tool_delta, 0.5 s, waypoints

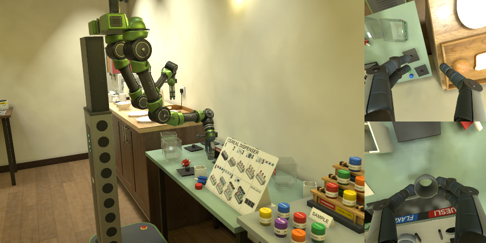R 151 650 1976, 0 100 0, -23 0 97, 41, tips 0 -29 145, 12 30 147, -12 30 146. L -91 362 2496, 0 100 1, -9 0 100, 59, tips 0 38 145, 12 -38 146, -12 -38 147. Base. Camera 1494, -1 22 98, 100 4 0

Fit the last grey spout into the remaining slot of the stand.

R427538411500501469485t500520493i500482495m500482495 L500500500500500500501t500500500i500500500m500500500 B500500500
